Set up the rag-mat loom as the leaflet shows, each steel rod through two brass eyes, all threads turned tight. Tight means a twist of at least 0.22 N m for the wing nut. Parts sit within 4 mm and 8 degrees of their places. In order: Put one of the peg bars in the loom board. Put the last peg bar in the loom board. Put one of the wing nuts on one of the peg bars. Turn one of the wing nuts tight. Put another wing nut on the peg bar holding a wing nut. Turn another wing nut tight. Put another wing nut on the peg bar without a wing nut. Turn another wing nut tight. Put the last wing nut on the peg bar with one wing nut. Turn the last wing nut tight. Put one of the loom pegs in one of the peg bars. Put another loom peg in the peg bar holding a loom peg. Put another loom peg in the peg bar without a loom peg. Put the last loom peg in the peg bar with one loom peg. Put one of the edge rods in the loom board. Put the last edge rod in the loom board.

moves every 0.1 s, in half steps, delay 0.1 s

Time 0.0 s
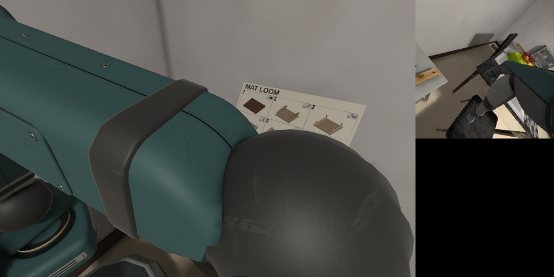C534 R535567256500600501590500457096t515488623i521606624m504606625e428504301

hold
Rm500498500
Ri498500500m500481499
Ri496500500m500456485
Ri495500500m501444462
Rm502458456
Ri498500500m502481468
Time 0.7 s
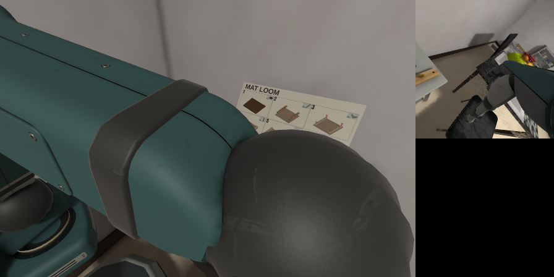C534 R535567256500600501590500457076t515488623i517605624m505553600e428504301

hold
Rm501499493
Rt500501500i499499500m500500495
R499510512500502494500t500511501i499489501
R498524532500504484500t500514501
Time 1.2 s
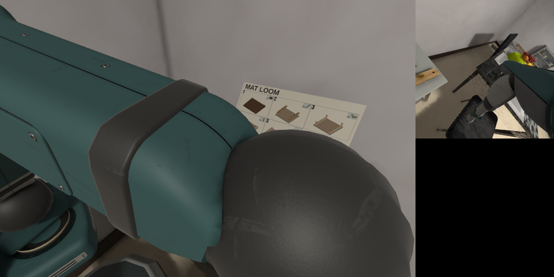C534 R536567256502600501590499457067t515491624i515602625m506544575e427504302

R496542559502508474500t500514499i500485496
R495558577506510467500t500511493i500488491
R494568589511510464500i500493493
R495572594514508462500t500504494i500498495
R497572594517506463500t500502498i500500499
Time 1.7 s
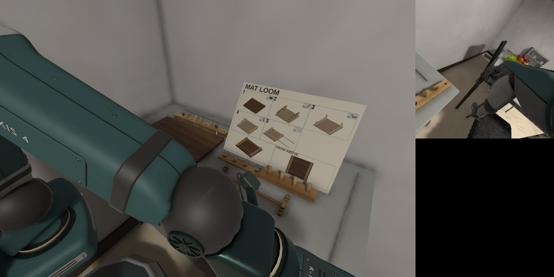C534 R535580273527596506584479450041t515508618i515584617m506543574e420500308

R498572592519504466500t502501498i500500499
R499570593524502477500t499500499
R502570591530502497500t499500499
R504570592532502514500t499500499
R506568590532502522500
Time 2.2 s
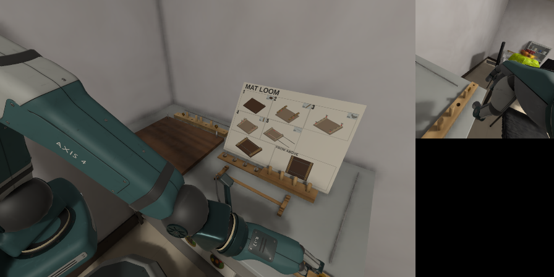C534 R535598297543587523578477442040t515509616i515584616m506543574e423501311

R505558580528502521500
R503544563520502519500
R503526538511502513500
R502510517
R500500506502500500500
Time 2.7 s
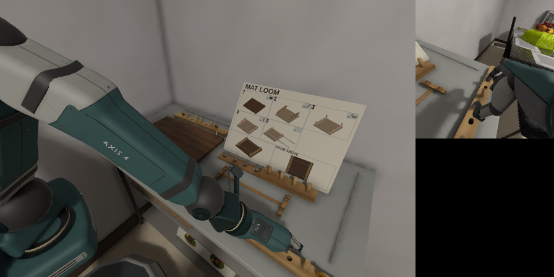C534 R536610312530587538578500438039t515510615i515584616m506543574e432504314

hold
hold
R500512500
R500530502502500499500
R501542504
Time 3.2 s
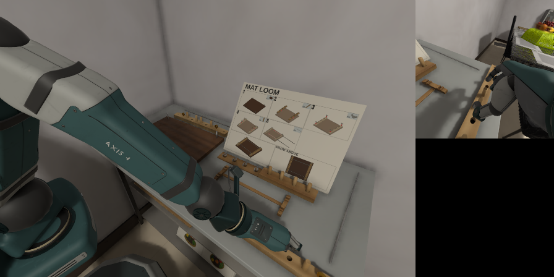C534 R535611313530587538578500438039t515510615i515584616m506543574e432505314

R500544502
R500530500500500500500
hold
R500502500
Ri500499499
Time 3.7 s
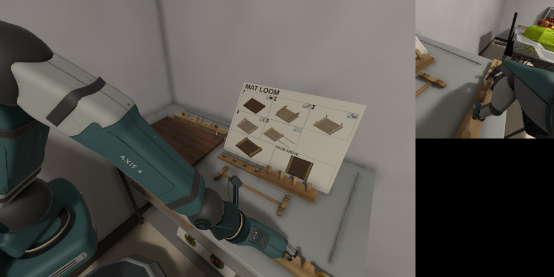C534 R536619313531587539578500438039t515510615i515584616m506543574e438508314

Rt500505493i500495493
hold
Rt501505493i501496493
Rt501504496i501496497
Rt501505498i501495499
Rt501505499
Rt501505500i500500499
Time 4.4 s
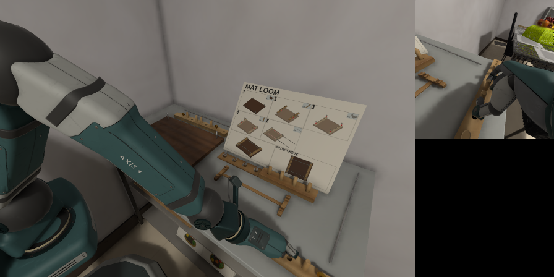C534 R536619313531587539578500438028t516517607i516576608m506543574e438508314

Rt500505499i501494498m500500499
Rt500513496i502485494m500500497
Rt502521493i504478490
Rt502522493i504478490m500500497
Rt502523492i504477490m500500497
Rm500500497
Rm500500497
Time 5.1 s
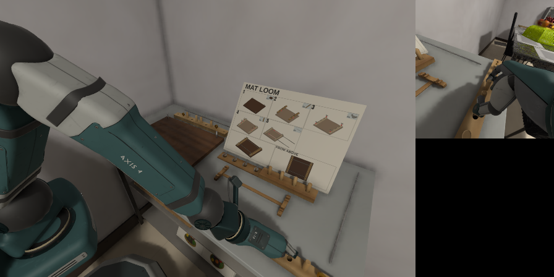C534 R536619313531587539578500438024t517520607i516575607m506544570e438508314

Rm500500497
R500490498
R500476500m500500497
R494460507
R485452517500496500500
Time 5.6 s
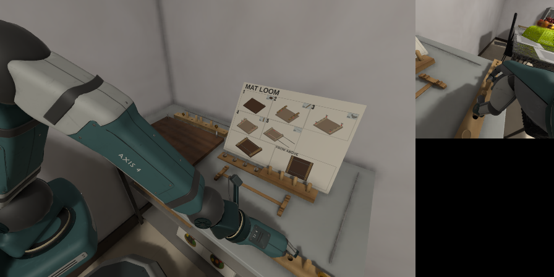C534 R536616313531587539578500438024t517521607i516575608m506544565e435506314

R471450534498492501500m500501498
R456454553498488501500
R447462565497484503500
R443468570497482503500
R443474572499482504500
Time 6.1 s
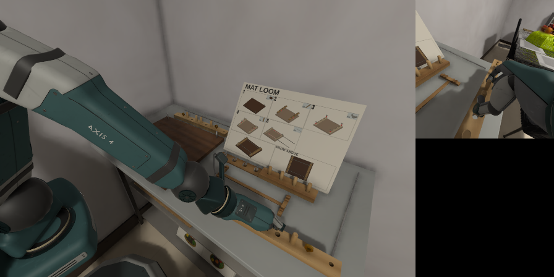C534 R527605323527588540583500444024t517521607i516575608m506545563e423500317

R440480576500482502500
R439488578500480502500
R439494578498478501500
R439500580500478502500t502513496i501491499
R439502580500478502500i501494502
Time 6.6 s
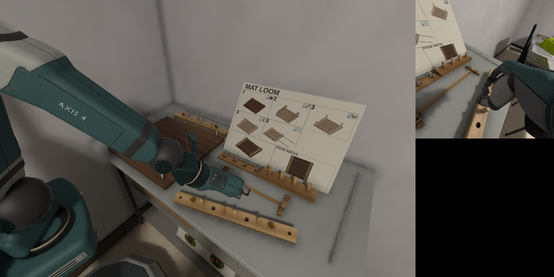C534 R511601341519589542591500459000t518540600i520554599m506545563e409496320

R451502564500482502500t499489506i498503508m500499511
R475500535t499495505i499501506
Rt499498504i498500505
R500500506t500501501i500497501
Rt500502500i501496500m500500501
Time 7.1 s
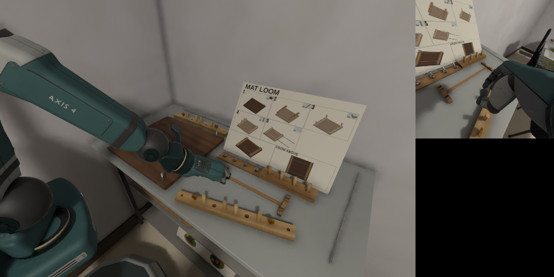C534 R502601352513589543595500469000t518537606i519555608m506543573e404496320

Rt500504500
hold
R503504495t500491500i498512500
R515512481498504500500t499479500i498520499
R528522464496506501500t496472508i496530508
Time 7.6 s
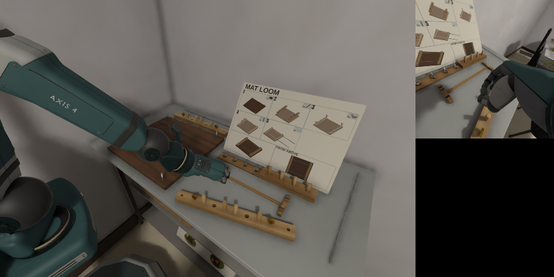C534 R502602352513589543595501469000t518536607i519558608m506543574e405496321

R540532446493508502500
R544536441493508502500t497487507
R537530450494506500500
R525520465496504499500
R511508480
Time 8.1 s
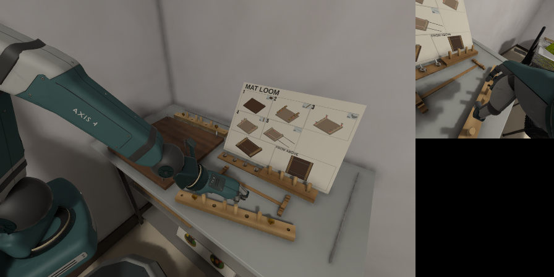C534 R511609341514591538593500464039t514510616i515584616m506543574e415498321

Rt502500500
hold
R500500498500500500500
hold
hold
R500508500
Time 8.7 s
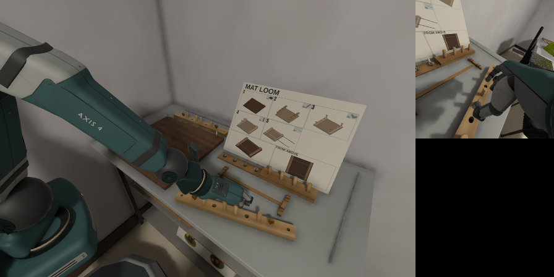C534 R513610339515592537593500463039t515509616i515584616m506543574e417499320

R500520500
R500530500
R500534500
R500530500
R498526500
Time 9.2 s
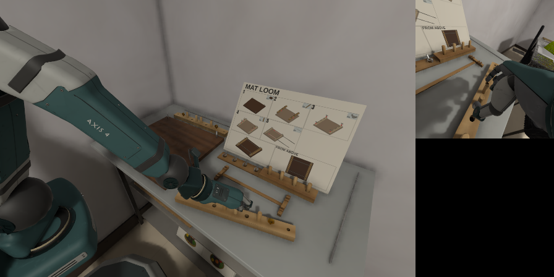C534 R513615339515592537593500463039t515509616i515584616m506543574e422500321

R499516498
hold
R500502500
Rt500502497i500497495
R500500500t500505493i500495493
Rt500505493i500495493
